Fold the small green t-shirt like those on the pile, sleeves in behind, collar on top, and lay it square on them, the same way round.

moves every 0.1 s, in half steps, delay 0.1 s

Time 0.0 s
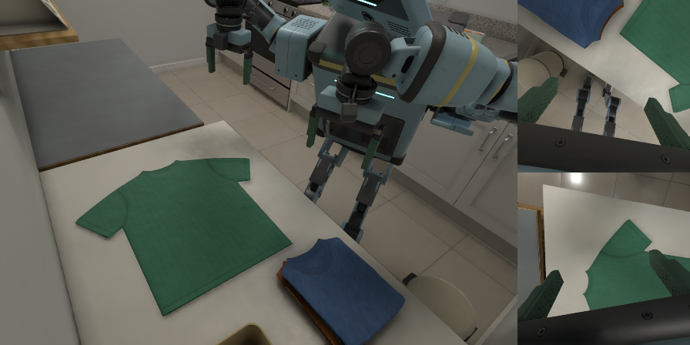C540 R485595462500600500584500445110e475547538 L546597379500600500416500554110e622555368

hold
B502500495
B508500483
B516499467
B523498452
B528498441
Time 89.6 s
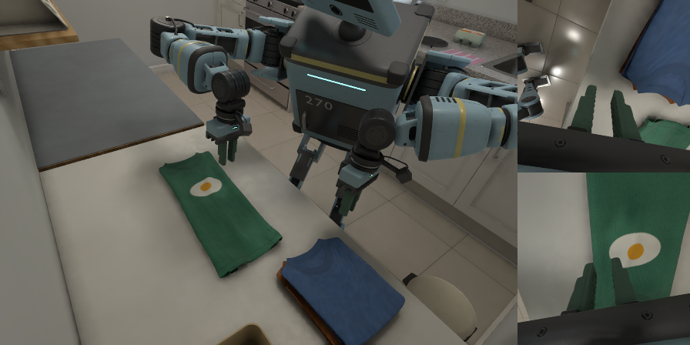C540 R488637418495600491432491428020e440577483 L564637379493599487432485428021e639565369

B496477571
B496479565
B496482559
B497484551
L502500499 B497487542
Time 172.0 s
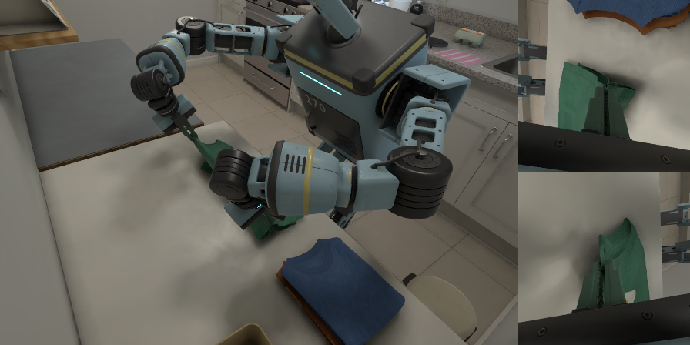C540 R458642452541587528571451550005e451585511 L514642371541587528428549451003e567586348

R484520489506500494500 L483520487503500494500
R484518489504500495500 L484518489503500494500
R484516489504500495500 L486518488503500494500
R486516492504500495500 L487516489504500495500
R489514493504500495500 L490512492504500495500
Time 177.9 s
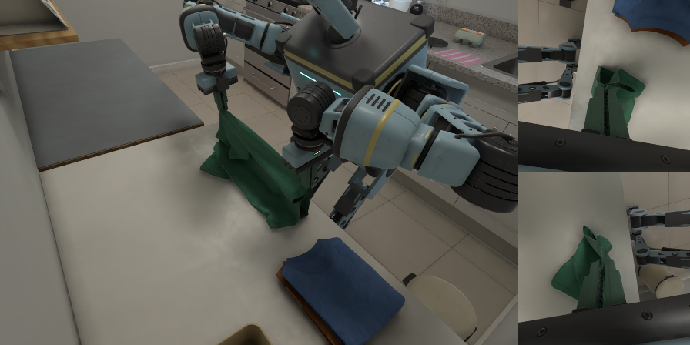C540 R480625467515598511581481556005e453572536 L536625386515598511419519444003e594574341

R479522489505500492500e497504488 L480522486505500492500
R478522487505500492500e496512481 L480522486505500492500
R479522484507500491500e494518478 L480524486505500492500
R479524484507500491500e495518475 L479526484506500490500
R477526485508500490500e496514477 L478526483507500489500
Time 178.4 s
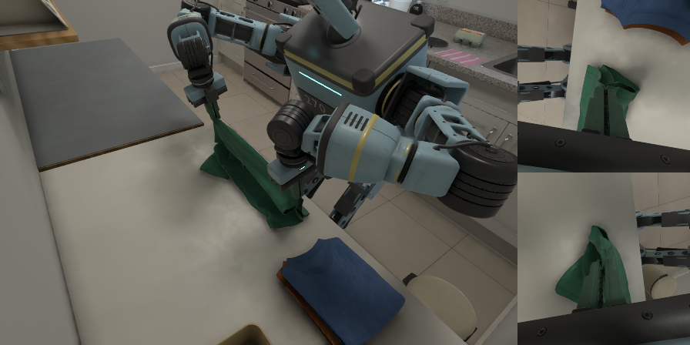C540 R475630464523596516579473554005e452574533 L531631382522596515421527445003e589577341

R477528485508500490500 L479526484507500489500
R477524485507500489500 L479524484507500489500
R477524485507500489500 L478524483507500489500
R477526485507500489500 L478526483507500489500
R477526485510500489500 L479526484507500489500
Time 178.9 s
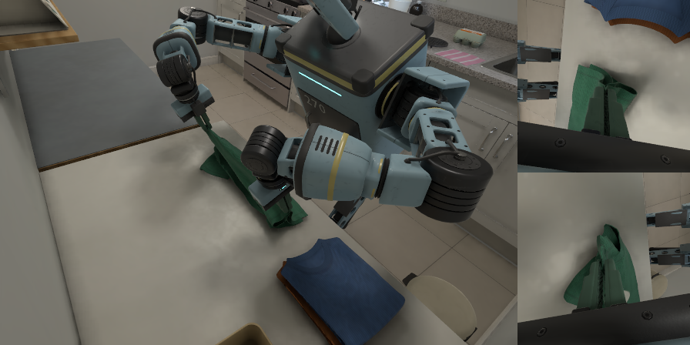C540 R468638459534591523575459552005e450580524 L524638377534591523425541448003e579582343

R477524485508498490500 L479524484507500489500
R477522485507500489500 L478522483507500489500
R477522485507500491500 L479522484507500491500
R477522485505500492500 L479520484505500492500
R480520486505500492500 L479520484505500492500e467506515
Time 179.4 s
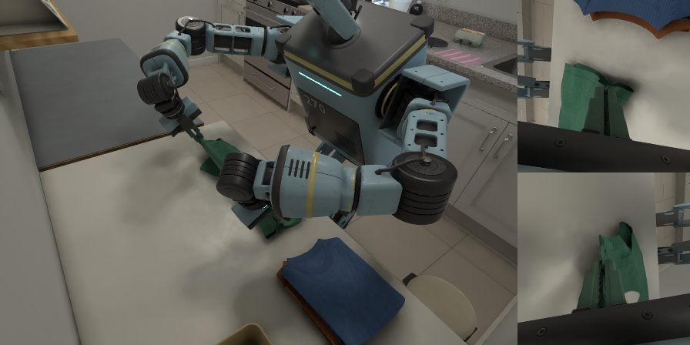C540 R462645455543586529570448549005e451586515 L518645373542586530429552451003e570587346

R480518486506500494500 L482518485505500492500e467508515
R481518488506500494500 L482516485503500494500
R482516490506500494500 L483516487503500494500
R482512490504498495500 L484514489503500494500
R485512490504498495500 L487512489504500495500
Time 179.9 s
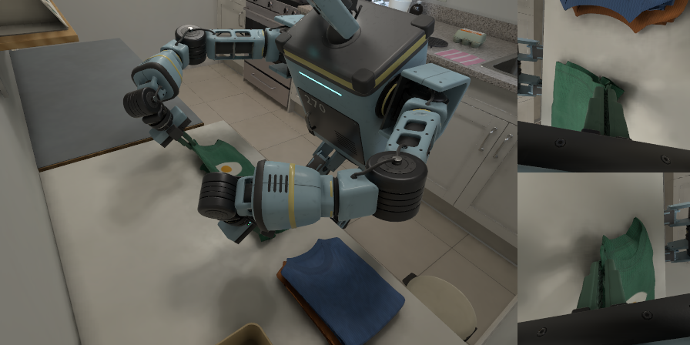C540 R457649451548581533567442546005e452590506 L513649370548581533433558454003e562591350

R489510493502500496500 L489510490502500496500
R492506495 L494506494
R497502499502500499500
hold
hold
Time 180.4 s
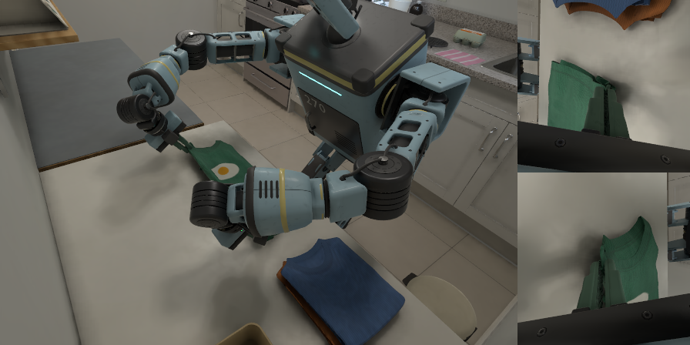C540 R455651450550580534566440545005e453591503 L511650369549580534434560454003e560592352

hold
hold
R494500497 L495502496
R490502494 L490502492
R489504493 L488502491
R486504492 L487502489
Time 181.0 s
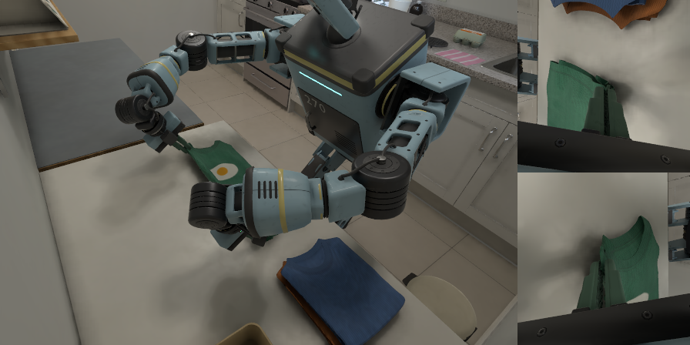C540 R454651449550580535566439545005e453592501 L510651368549580534434560454003e558592353

R485502490 L487502489
R484502489 L486504488
R481502488 L483504487
R481502488 L483502487
R479502489499500503500 L480502486
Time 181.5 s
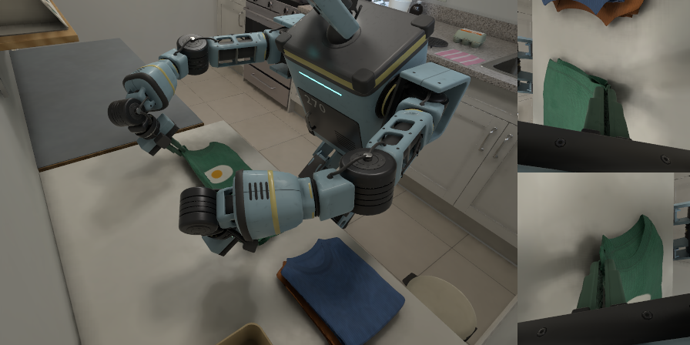C540 R449651446550580534566439545005e455593495 L505651365549580535434560454003e553594357

R480502486498500504500 L479502484498502501500
R478502487 L480502486497502502500
R480502486499500503500 L482502485497500502500
R480502486498500504500 L482502485498500504500
R481502488498500504500 L482500485498500504500
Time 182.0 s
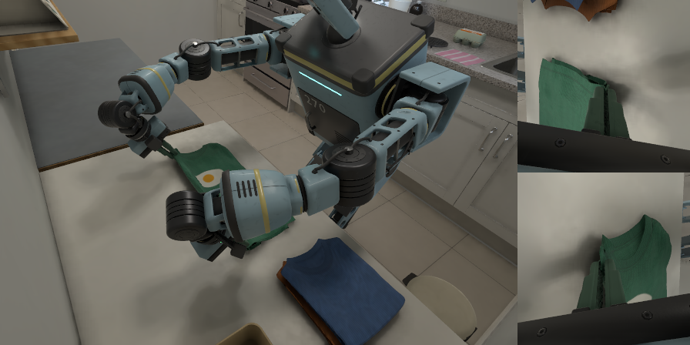C540 R444652443548581533567441546005e458594489 L500652361548581533433559454003e548595362

R481504488498500504500 L482500485498500504500
R482502490499498505500 L483502487498500504500
R482502490499498505500 L484504489497500502500
R485500490498500504500 L485502490495500503500
R487502494498500504500 L487502489
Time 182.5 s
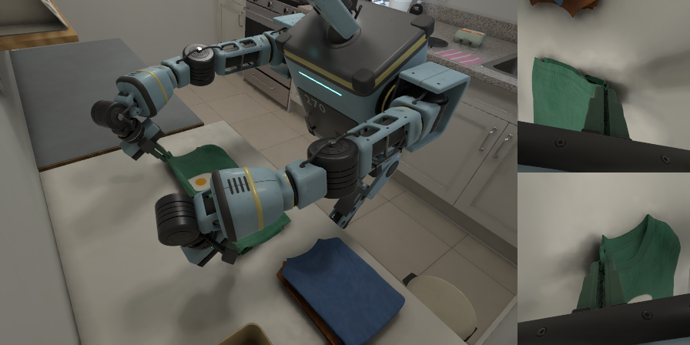C540 R439652439545584531569445548005e462595482 L495652358545583532432555453003e541596369

R490500494 L489500490498502504500
R494500497
hold
hold
hold
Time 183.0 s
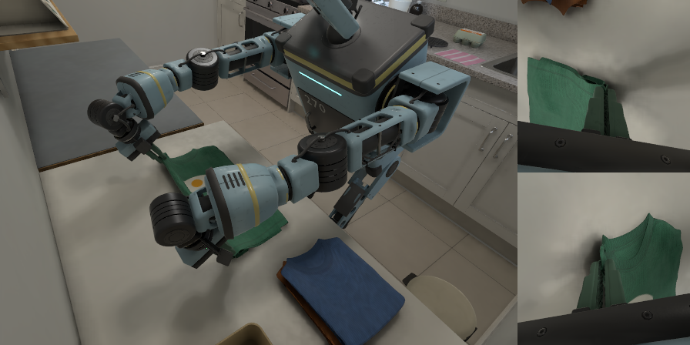C540 R437652438544585530570447548005e464596478 L493653356543585530430553452003e538597373

hold
R500490500498500504500 L502488499498500501500
R503478501497500506500 L503476501496500505500
R505468504495500508500 L506470503495500508500
R506466506494500506500 L508468505495498508500
R505462504494500506500 L508464505495498508500
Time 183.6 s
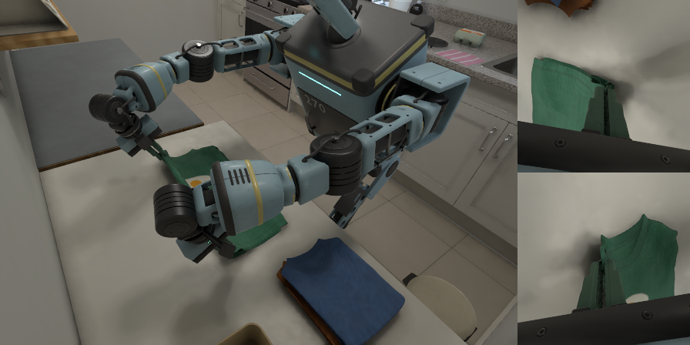C540 R438648438540587528572452550005e459590488 L494648357540587527428549451003e546591363

R505460504495500508500 L506460503495500508500
R505456504494500510500 L505458501493500509500
R504454502493500509500 L504456502493500509500
R501452502493500509500 L501452502494500510500
R501452502493500511500 L500450500493500511500
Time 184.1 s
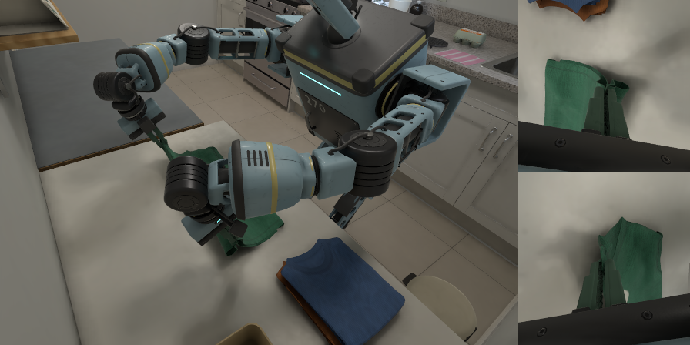C540 R439638439533591523575459552005e456583495 L495638358533591523425541448003e553584358

R500448500491500512500 L502448499490500511500e527460486
R497446499491500512500 L500446500491500512500e523456491
R497444499491500512500 L499444498491500512500e521462492
R497444499491500512500 L499444498491500512500
R497442499492500514500 L498442497491500512500
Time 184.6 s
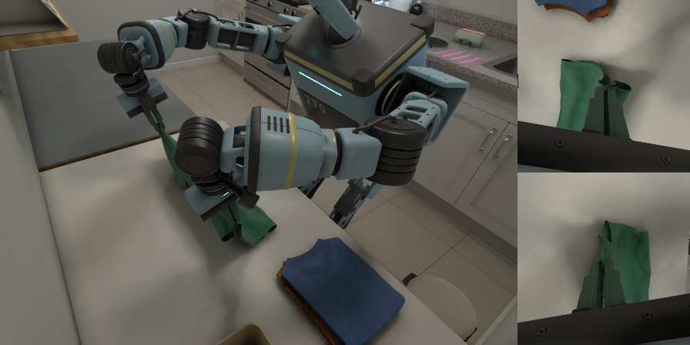C540 R439622439522596515579473555005e455572503 L495622357522596515421526445003e560572354

R497442499492500514500 L498442497491500512500
R496442498491500512500 L498442497491500512500
R496442498491500512500 L496442498491500512500
R494442497491500512500e510462513 L495444496491500512500
R491442496491500512500 L492442495491500512500
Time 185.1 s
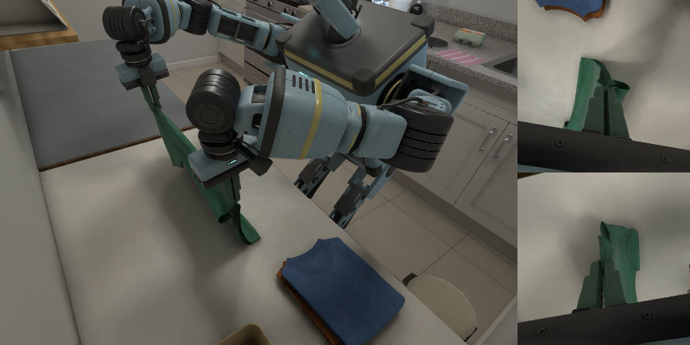C540 R438608438511599507582487556005e456565507 L494608357511599508419513443003e564566354

R490442494492500514500 L490442492491500512500
R488444491492500514500 L488444491491500512500
R485446490493500511500 L487446489491500512500
R485448490493500511500 L484446489490500511500
R485450490493500511500 L484450489490500511500
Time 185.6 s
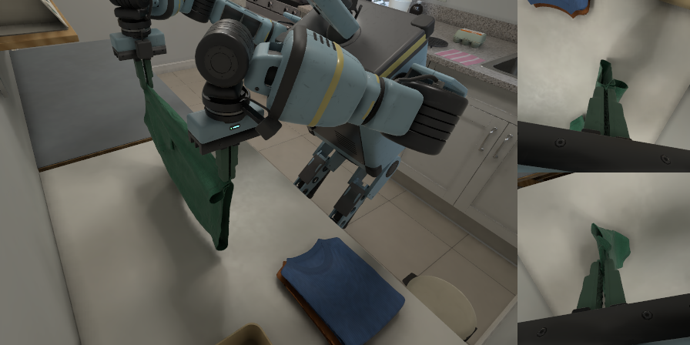C540 R435592436499600499582501557005e459556508 L491592355499600500418499443003e566558356

R484452489493500511500 L484452489492500510500
R484458489493500511500 L486458488492500510500
R481460488493500511500 L483460487492500510500
R479462489494500510500 L482462485494500510500
R478466487493500509500 L481466483493500509500
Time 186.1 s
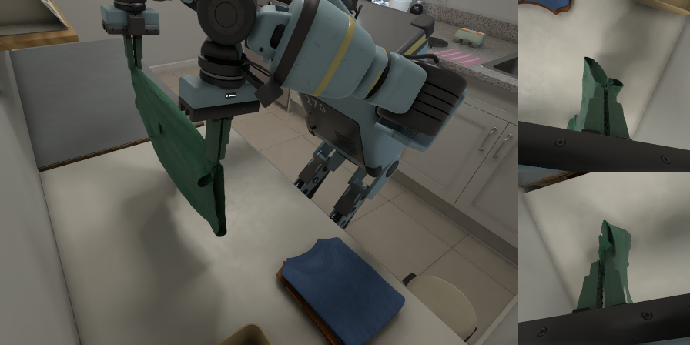C540 R430579433488599492581514556005e463550505 L486578352488599492419486444003e564552360

R480468486493500509500 L479468484493500509500
R480472486495500508500 L479472484493500509500
R480474486495500508500 L482474485494500506500
R481478488497500506500 L485478486496500505500
R488488495499500505500 L490488492
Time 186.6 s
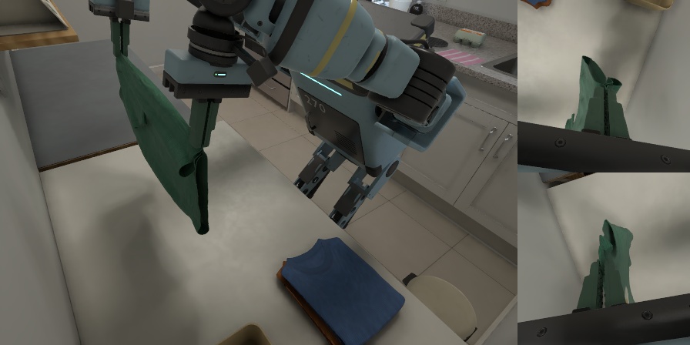C540 R425570429482597487580523555005e466548499 L481570348481597487420477445003e560549365

R497496499499500503504 L498496497498500501500
hold
hold
L500500500
hold
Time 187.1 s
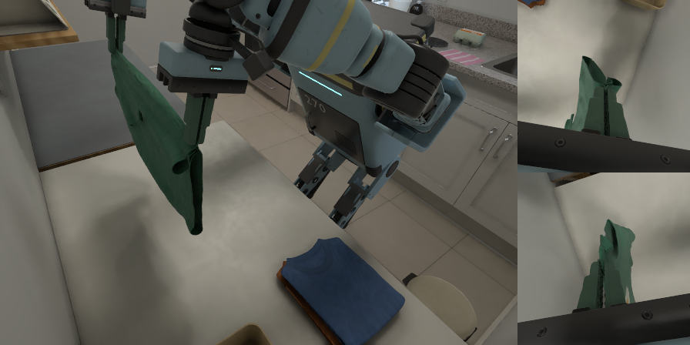C540 R424569428480597486580524555005e466548499 L480569347480597487420476445003e559549366

hold
hold
hold
hold
hold
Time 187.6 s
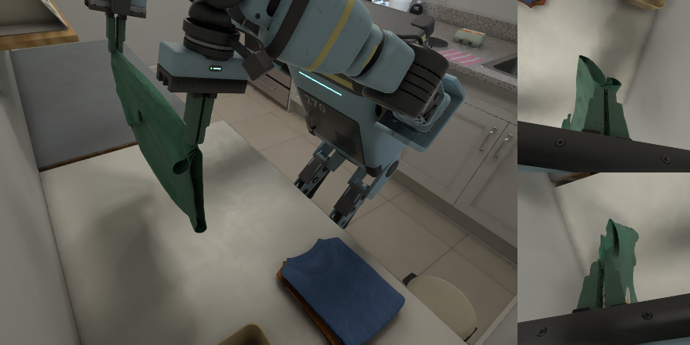C540 R424569428480597486580524555005e466548499 L480569347480597487420476445003e559549366

hold
hold
hold
R498500501
hold
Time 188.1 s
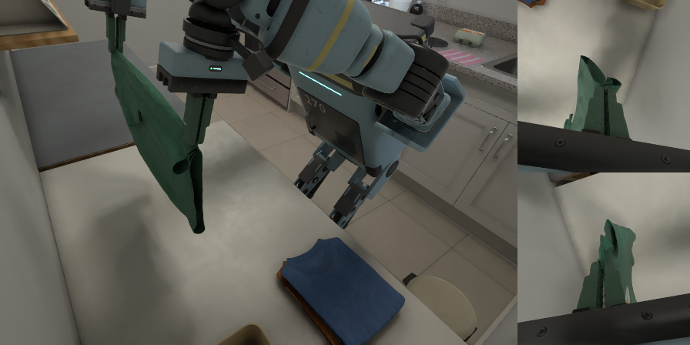C540 R424569428480597486580524555005e466548499 L480569347480597487420476445003e559549366

hold
R500500500
hold
hold
hold
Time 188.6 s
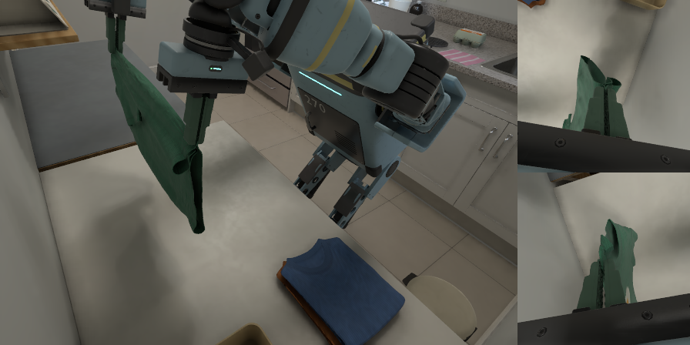C540 R424569428480597486580524555005e466548499 L480569347480597487420476445003e559549366

hold
R509508507502500499500 L510508506501500497500
R518516515502500496500 L519518512502500496500e525498483
R523522519504500495500 L524522516504500495500e530500480
R526524520506500494500 L527522519504500495500e526506478
R528526520506500494500 L529528518503500494500
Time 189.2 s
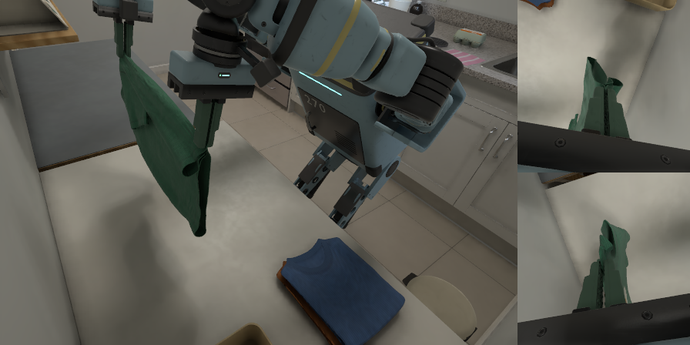C540 R428573431483598488580521556005e464548504 L484573350483598488419479444003e563549363

R531528521505500492500 L532530518505500492500
R532530523505500492500 L534530522505500492500
R531534526505500492500 L535532524505500492500
R534536526506500494500 L536536525505500492500
R537536527506500494500 L537538527505500492500
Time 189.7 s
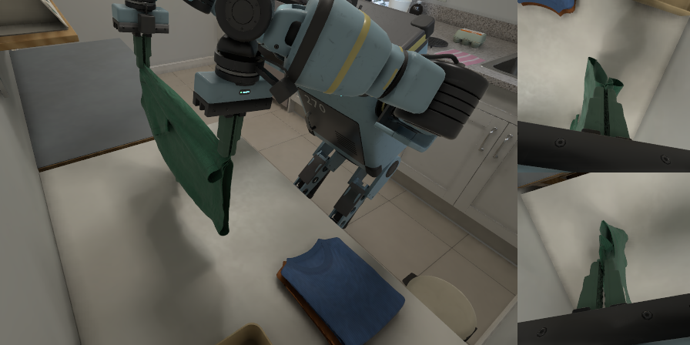C540 R437582438489599493581513557005e460552514 L493582356489599493418487444003e572553355

R537538527505500492500 L539538526505500492500
R538538529505500492500e492508533 L539538526506498494500
R540540528506500494500 L540542528506498494500
R540542528506500494500 L542542528505500492500
R541544529505500492500 L542544528505500492500
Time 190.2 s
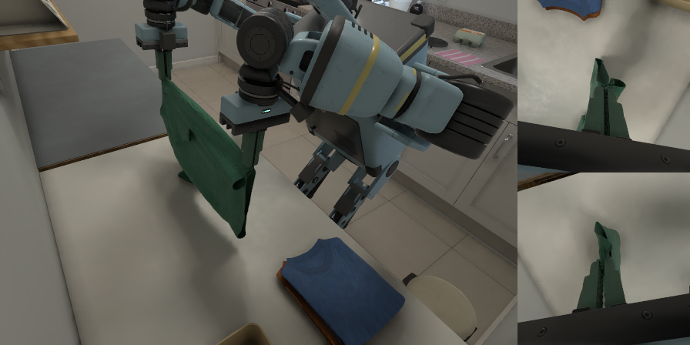C540 R448593445495600497582506557005e458555522 L504593364495600497418494443003e580558349

R541544529505500492500 L541544529505500492500
R541546529507500491500 L541544529505500492500e525512487
R541546529507500491500 L541544527507500491500e523512488
R540544528505500492500 L541544527507500491500e521518488
R538546529505500492500 L540546528505500492500e519518489
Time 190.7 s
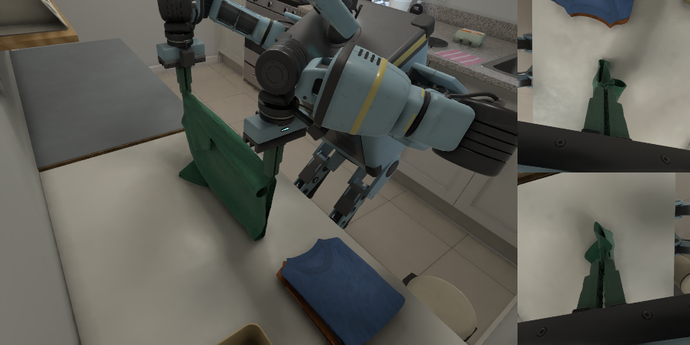C540 R458605452502600501582498557005e456560529 L515605371502600502418502443003e586562346

R538546529507500491500 L539546526505500492500
R537542527506500494500 L537542527505500492500
R536542525506500494500 L536542525505500492500
R533540525505500492500 L535540524505500492500
R532540523505500492500 L534538522505500492500
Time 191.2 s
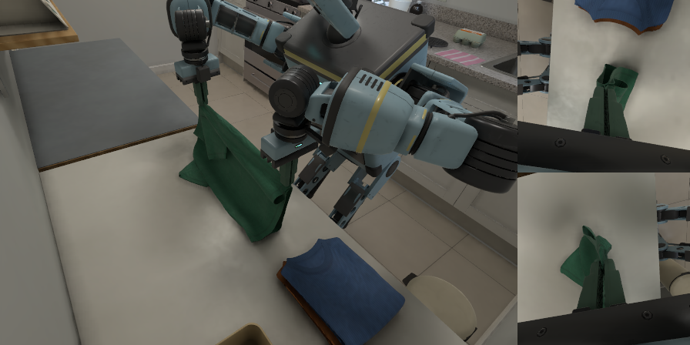C540 R468617459508600505582490557005e454565533 L524617378508600506418510443003e590567343

R530538524506500494500 L531538521503500494500
R528534520504500495500 L530536519503500494500
R527532519504500495500 L527532519504500495500
R525532518504500495500 L525530518504500495500e510508497
R522528517504500495500e500504507 L523528515504500495500
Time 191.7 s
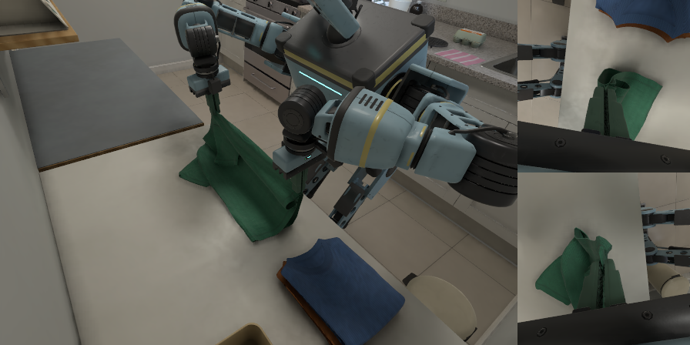C540 R476625464512599509581485556005e453568535 L532625383512599509419515444003e593571342

R519526517504500495500e500502507 L520524514502500496500
R516520511502500496500e498510504 L519522512502500496500
R510514506e498508501 L511514507
R504504502
hold
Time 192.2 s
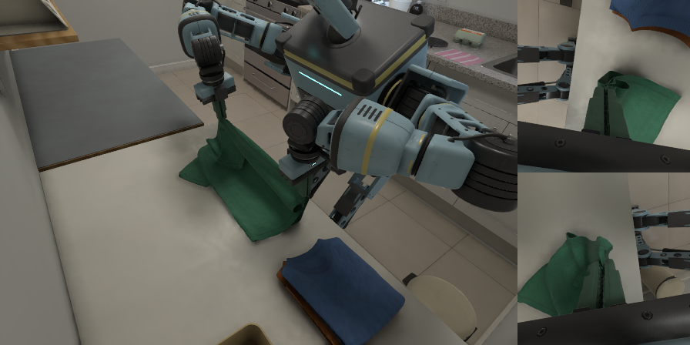C540 R480631467516598511581481556005e453570537 L536631386515598511419519444003e594573341

hold
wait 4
R496506498502500496500 L498504497502500496500
R492512495506500494500 L494510494503500494500
R489514493506500494500 L490514492505500492500
R489514493505500492500 L490516492505500492500
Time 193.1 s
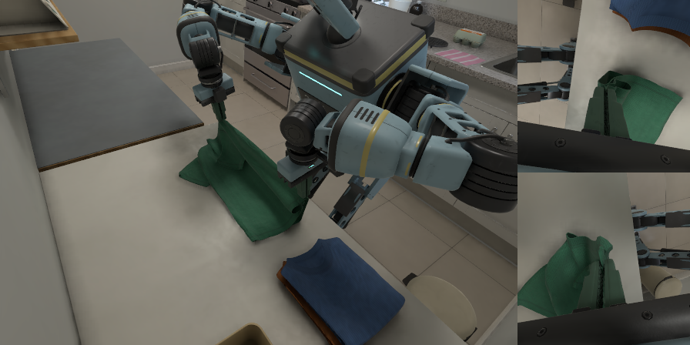C540 R479632466519597513580477555005e453571535 L535632385518597513420522444003e592574341

R489516493507500491500 L490516492505500492500
R487516494507500491500 L488516491506500490500
R486516492507500491500 L487516489507500489500
R485518490508500490500 L487518489508500490500
R485518490507500489500 L486518488506500490500
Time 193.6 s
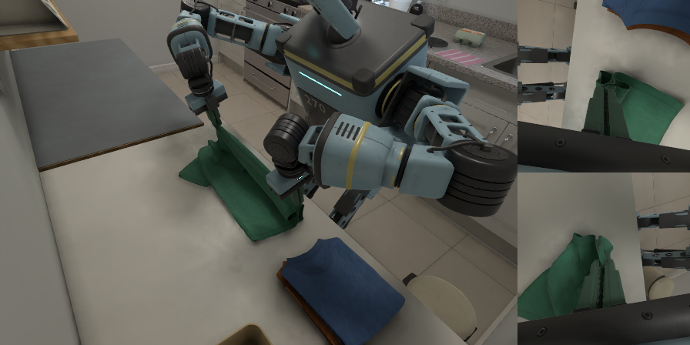C540 R475637464527595519578467553005e451575530 L531637383527594519422533446003e587577341

R484518489507500489500 L486518488507500489500
R481518488507500489500 L484518489507502489500
R481520488507500489500 L483520487507500489500
R481520488508500490500 L480520486507500489500
R481520488508498490500 L480520486507500489500
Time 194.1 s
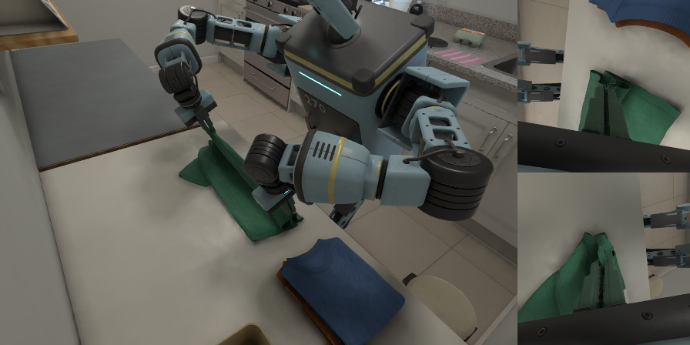C540 R471641461536590524574456551005e451579524 L527641380536590525426544449003e580581343

R480520486508498490500 L481520483506500490500
R477522485507500491500 L481522483507500491500
R477520485507500491500 L479520484507500491500
R477520485507500491500 L476518484506500490500
R476516484507500491500 L476514484506500490500
